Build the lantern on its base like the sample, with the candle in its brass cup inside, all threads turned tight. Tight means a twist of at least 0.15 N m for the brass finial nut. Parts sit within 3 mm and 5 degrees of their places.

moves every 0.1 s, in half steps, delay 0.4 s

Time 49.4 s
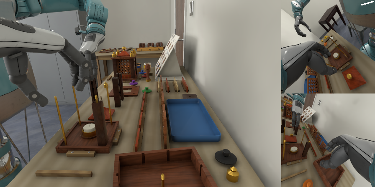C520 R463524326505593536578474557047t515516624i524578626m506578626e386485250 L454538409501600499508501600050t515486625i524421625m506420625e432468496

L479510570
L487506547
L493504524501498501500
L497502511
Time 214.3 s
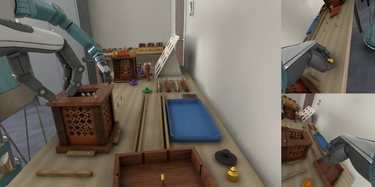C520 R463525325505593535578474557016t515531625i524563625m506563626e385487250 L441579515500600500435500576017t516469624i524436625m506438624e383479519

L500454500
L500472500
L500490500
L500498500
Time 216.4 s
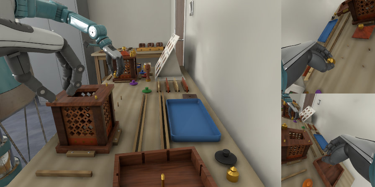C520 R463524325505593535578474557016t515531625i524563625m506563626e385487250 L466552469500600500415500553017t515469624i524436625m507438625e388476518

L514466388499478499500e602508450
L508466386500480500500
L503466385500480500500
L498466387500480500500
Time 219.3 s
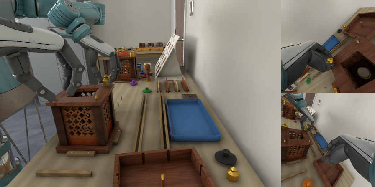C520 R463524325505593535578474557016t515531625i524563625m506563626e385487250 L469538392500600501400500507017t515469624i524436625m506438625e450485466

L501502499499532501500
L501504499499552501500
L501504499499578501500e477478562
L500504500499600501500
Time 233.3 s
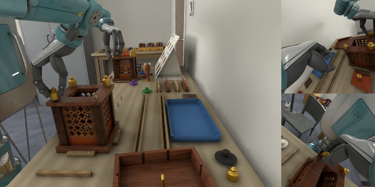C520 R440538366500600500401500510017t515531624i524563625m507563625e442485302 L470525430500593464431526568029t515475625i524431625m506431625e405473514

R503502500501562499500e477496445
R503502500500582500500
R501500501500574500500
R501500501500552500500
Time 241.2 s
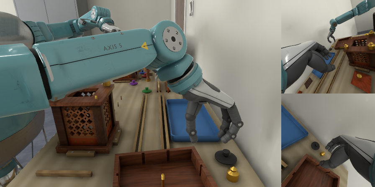C520 R533558336500600500600500506047t515515625i524578625m506577625e448512294 L471524430500593464431526567029t515475625i524431625m506431625e406499516

hold
R509506497500502500500
R521514493500506500500
R540526489500512500500
R554534486500516500500
R553534485500514500500
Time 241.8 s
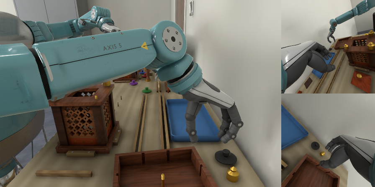C520 R533558336500600500600500506047t515515625i524578625m506577625e448512294 L470525430500593464431526568029t515475625i524431625m506431625e406499516

R540526486499512499500
R524516490499508499500
R513508496
hold
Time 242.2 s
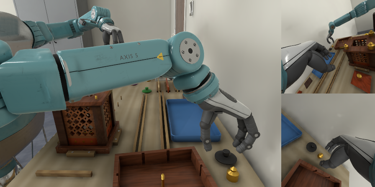C520 R541563334500600500600500497047t515515625i524578625m506577625e450514302 L470525430500593464431526568029t515475625i524431625m506431625e406499516

hold
hold
R500504500t500501500
R500522500t500507500i500494500m500494500
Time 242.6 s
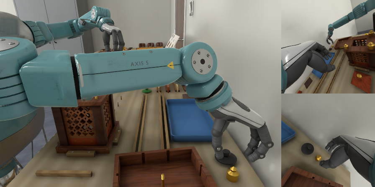C520 R546566332500600500600500493047t515515625i524578625m506577625e452514311 L470525430500593464431526568029t515475625i524431625m506431625e406499516

R500542503t500513500i500488500m500489500
R500556503t500512500i500488500m500489500
R499556501t500512500i500488500m500489500
R500538500t500502499i500499500m500499500
R500520500t500508498i499496499m500496499
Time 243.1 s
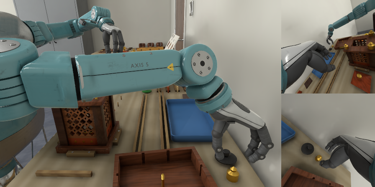C520 R546568332500600500600500493045t515517625i524577625m506576625e452515312 L470525430500593464431526568029t515475625i524431625m506431625e406499516

Rt500504498m500498499
Rt501511497i499493498m500494498
Rt502516495i499491497m500492497
Rt502517495m500492497
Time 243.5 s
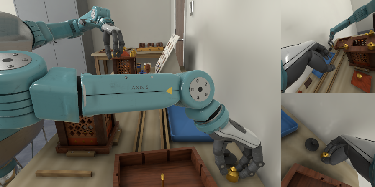C520 R546578332500600500600500493020t515529625i524564626m506564625e452520316 L470525430500593464431526568029t515475625i524431625m506431625e406499516

hold
R500490500t501516495i499492498
R500470500
R501450499
R500442500
R500454500
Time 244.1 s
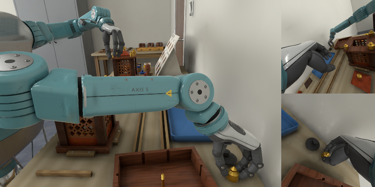C520 R546579333500600500600500493017t516531624i524563625m506564625e452520316 L470525430500593464431526568029t515475625i524431625m506431625e406499516

R501472501
R500488500
hold
hold
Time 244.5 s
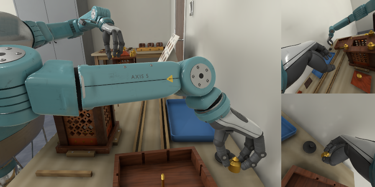C520 R546571332500600500600500493017t515531624i524562625m507564625e452517312 L470525430500593464431526568029t515475625i524431625m506431625e406499516

hold
R484492507500488500500
R466484514500474500500e488498433
R439470523501454501500
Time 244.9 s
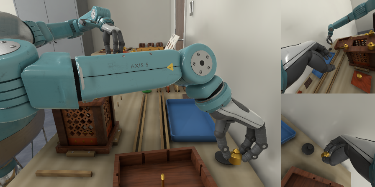C520 R546567333500600500600500493017t515531624i524562625m507564625e452515312 L470525430500593464431526568029t515475625i524431625m506431625e406499516

R419462532500438503500
R408452537500430500500
R403452538501428501500
R403454538500426503500
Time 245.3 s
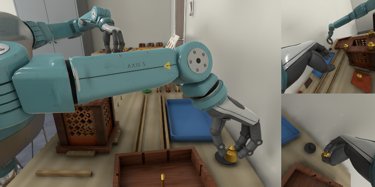C520 R543565334501600499600499501017t515531624i524562625m507564625e451515305 L471525430500593464431526568029t515475625i524431625m506431625e406499516

R403454538500424503500e481488463
R403454538500424503500e485486473
R405452537500426503500e492488483
R406452539500426503500e496492493
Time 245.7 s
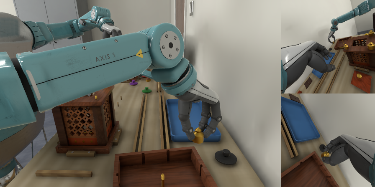C520 R525557341501600499589500546017t515531624i524562625m507564625e445515288 L470525430500593464431526568029t515475625i524431625m506431625e406500516

R405452540500426503500e501490501
R403452541500426500500e507486507
R403452541500426500500
R405452540500426503500t503516495m499492497
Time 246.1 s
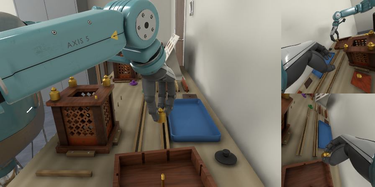C520 R505547349500600499554501584017t515531624i524562625m507564625e442512282 L470525430500593464431526568029t515475625i524431625m506431625e406500516

R408452537500426503500
R418466533499436501500
R436482526499450501500
R464508515500472503500
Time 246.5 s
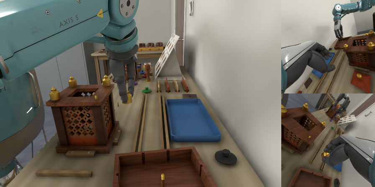C520 R486538357501600498505502600017t515531624i524562625m507564625e442510282 L470525430500593464431526568029t515475625i524431625m506431625e406500516

R487526507501488501500
R499526501
R500514500
hold
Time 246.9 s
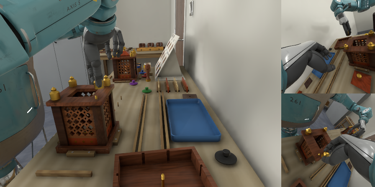C520 R469531363502600498461503592017t516531624i524563625m506563625e446509288 L470525430500593464431526568029t515475625i524431625m506431625e406500516

R500502500
hold
hold
Rt501516495
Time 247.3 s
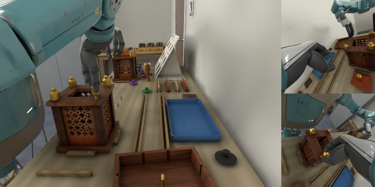C520 R467535364501600498456502590017t516531624i524563625m506563625e446511289 L470525430500593464431526568029t515475625i524431625m506431625e406500516

hold
R500500497
R499504496
R497506497
R500508500e497498494
R500508500
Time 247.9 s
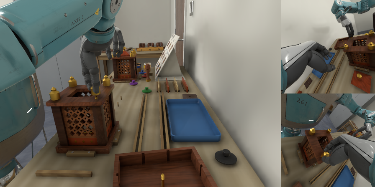C520 R467536364501600498456502590017t516531624i524563625m506563625e446512289 L470525430500593464431526568029t515475625i524431625m506431625e406500516

R500506500
R500506500
R500506500
hold
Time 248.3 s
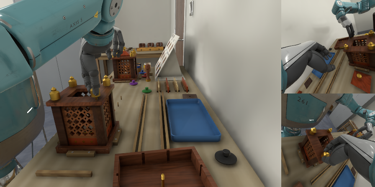C520 R467537364501600498456502590017t516531624i524563625m506563625e445512288 L470525430500593464431526568029t515475625i524431625m506431625e406500516

hold
R500500500500506500500
R500498500500516500500t500517494i498491497
R500500500501532501500
